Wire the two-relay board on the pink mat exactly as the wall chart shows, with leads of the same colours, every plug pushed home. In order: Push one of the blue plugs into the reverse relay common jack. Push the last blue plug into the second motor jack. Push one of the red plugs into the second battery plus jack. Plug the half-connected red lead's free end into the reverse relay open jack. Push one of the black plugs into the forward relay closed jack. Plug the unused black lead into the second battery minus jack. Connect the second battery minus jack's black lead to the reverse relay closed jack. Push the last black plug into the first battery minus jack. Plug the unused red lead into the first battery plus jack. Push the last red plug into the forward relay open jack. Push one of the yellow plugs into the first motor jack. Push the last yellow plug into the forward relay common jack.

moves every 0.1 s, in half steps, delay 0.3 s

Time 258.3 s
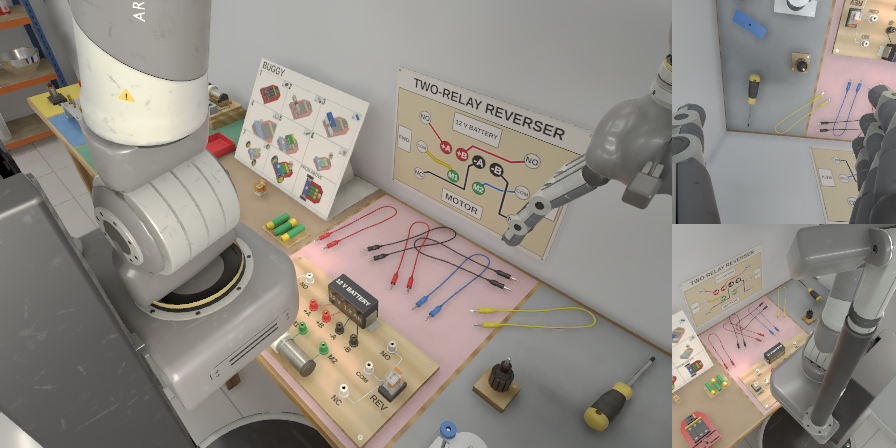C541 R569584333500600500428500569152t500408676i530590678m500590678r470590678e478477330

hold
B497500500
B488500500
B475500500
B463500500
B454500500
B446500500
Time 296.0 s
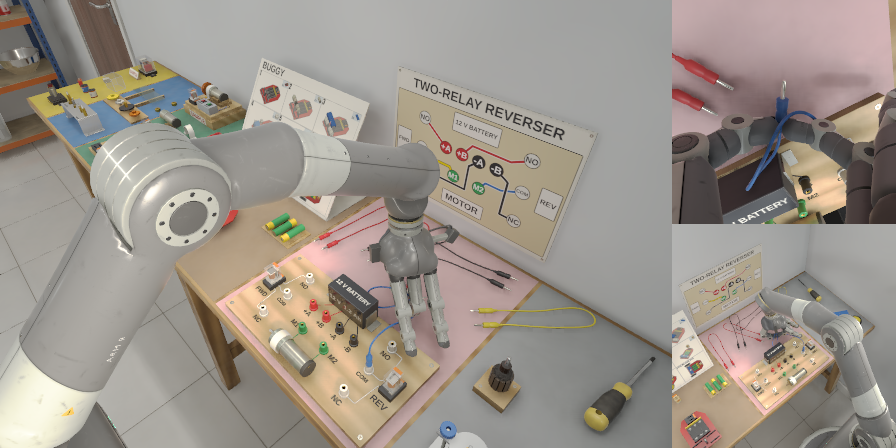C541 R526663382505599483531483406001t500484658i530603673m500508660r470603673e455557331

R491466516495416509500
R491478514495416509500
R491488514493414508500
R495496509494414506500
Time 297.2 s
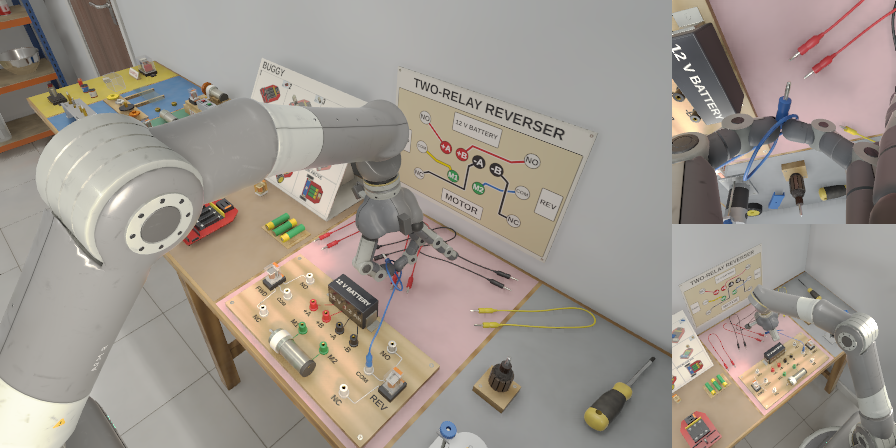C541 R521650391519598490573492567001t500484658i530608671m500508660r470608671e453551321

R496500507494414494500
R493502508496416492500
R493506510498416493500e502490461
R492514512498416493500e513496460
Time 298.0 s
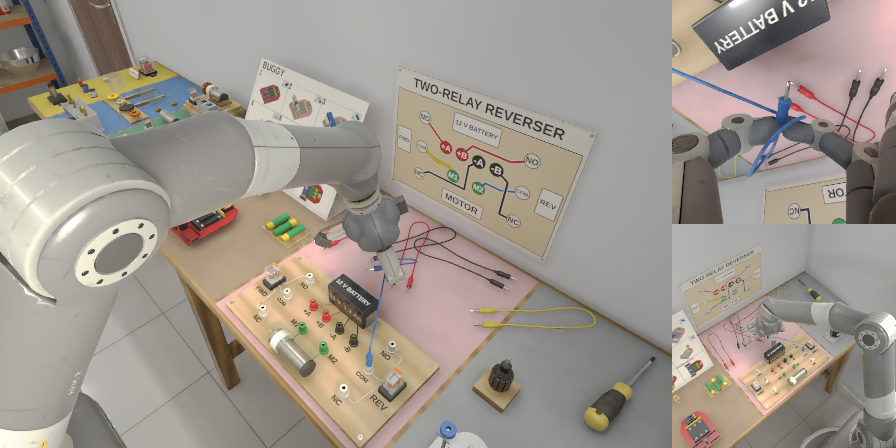C541 R519652395528595514461498592001t500484658i530608671m500508660r470608671e453546308

R486528491502488501500
R490520491500496500500
R494512494
hold
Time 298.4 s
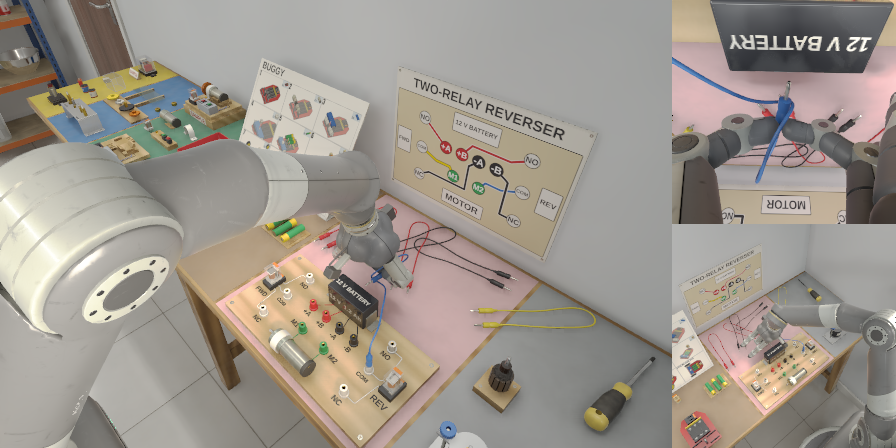C541 R515660395525594524432500574001t500484658i530608671m500508660r470608671e455547304

hold
hold
R495496494
R494492492
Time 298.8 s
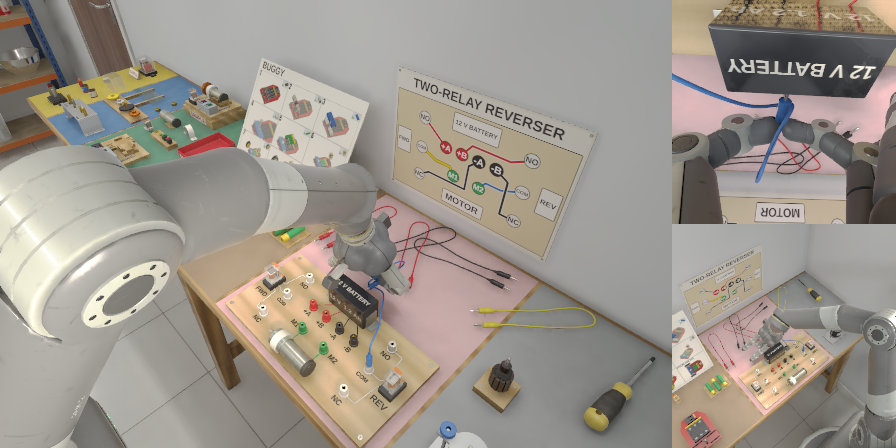C541 R515661395525594524432500573001t500484658i530608671m500508660r470608671e455547304

R489486488
R485482487
R483480486497500503500
R484480484494502506500
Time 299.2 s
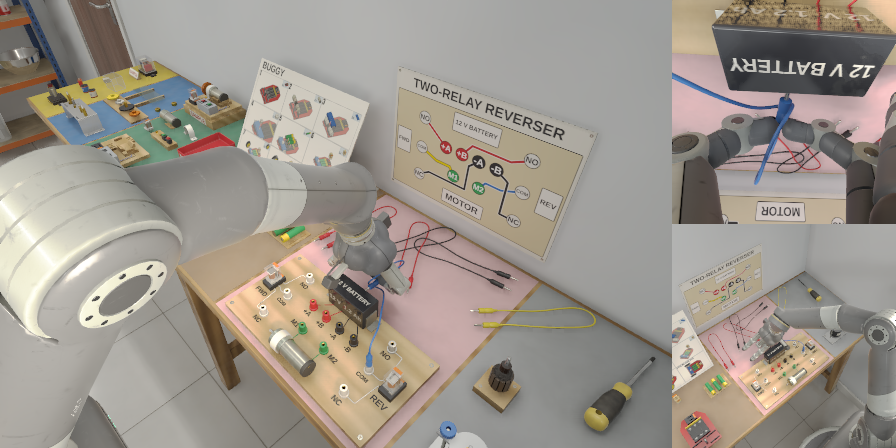C541 R515660394525594524432500573001t500484658i530608671m500508660r470608671e454546302

R484480484491502510500
R482482484490500512500
R484484484488500513500
R486488485488500511500
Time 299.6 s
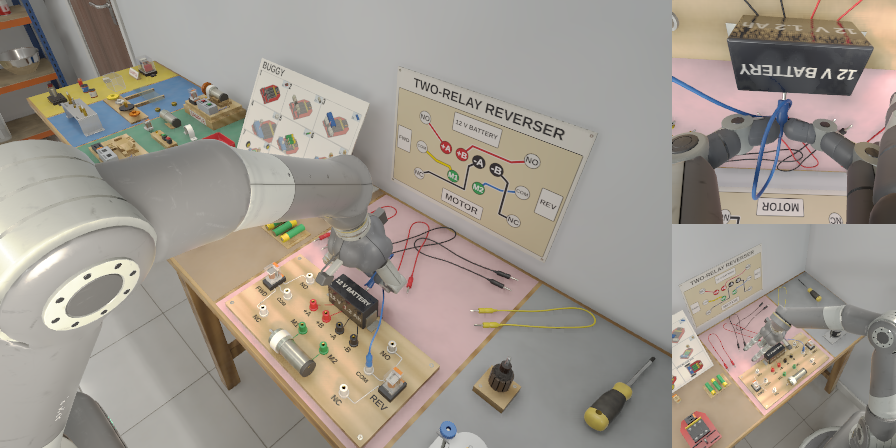C541 R511656391523595521432500573003t500484658i530608671m500510661r470608671e451545301

R488492490493500508500
R492494493496500507500
hold
R498500499497500501500
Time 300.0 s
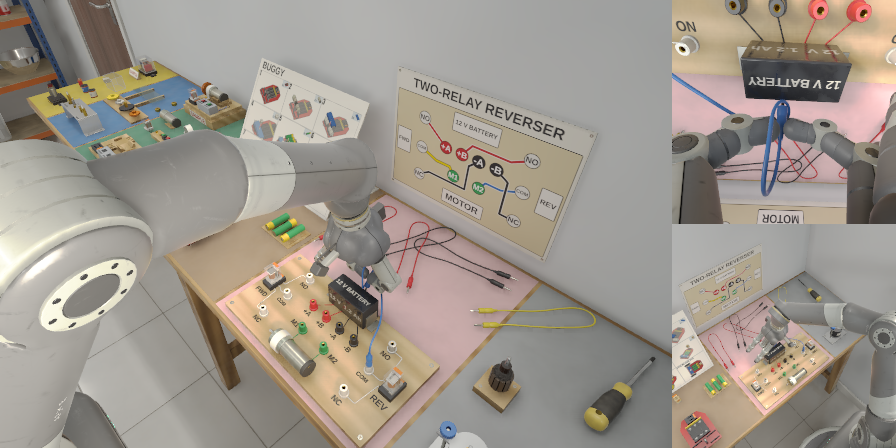C541 R508653388515598514432500573002t500484658i530608671m500509661r470608671e451545301

hold
hold
R502496501t500507497i500501499m500489494r500501499
R503488503t500510495i500502499m500484490r500502499
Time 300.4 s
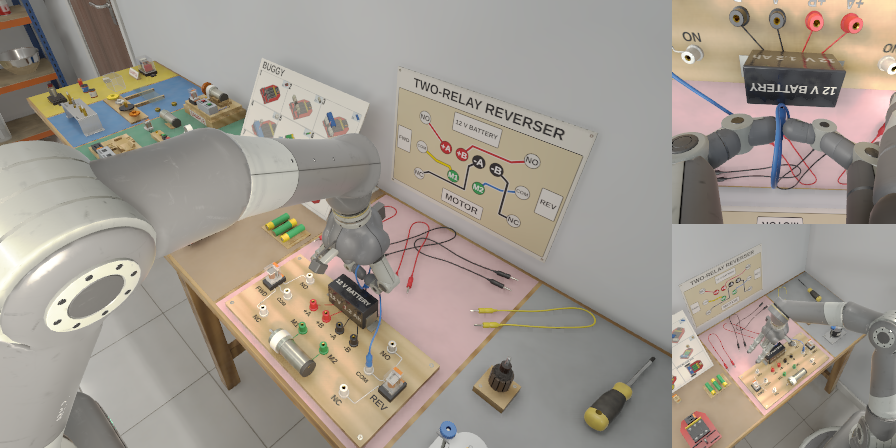C541 R507652387512599512432500573002t500484658i530608671m500509661r470608671e452545301

R503476503t500512493m500481488
R502462501i500502499r500502499
R494450492501502498500
R481446479501504496500
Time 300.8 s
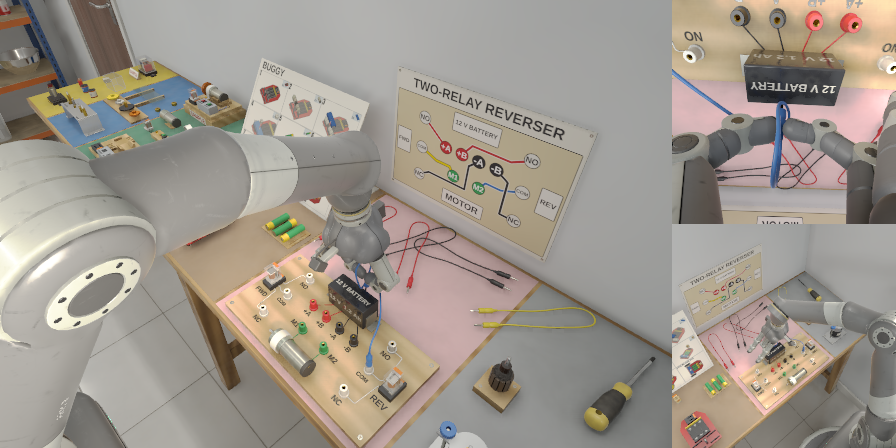C541 R507650388512599512431500573001t500484658i530608670m500509661r470608670e451545301

R465452459504508493500
R454466446505510491500
R453482443505510491500
R455494448504510493500
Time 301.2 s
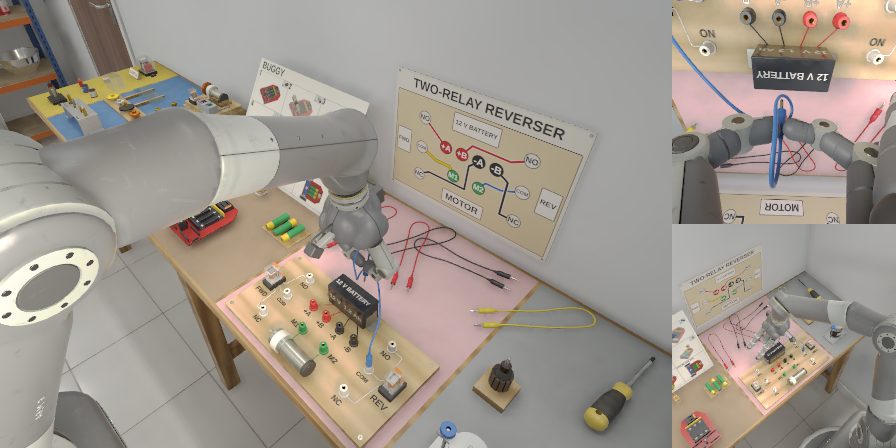C541 R505640385515598512433501574001t500484658i530607671m500509661r470607671e439538298

R459498451502508494500
R457500451502508492500
R457500449503510490500e373500523
R461510456502510492500e410504505
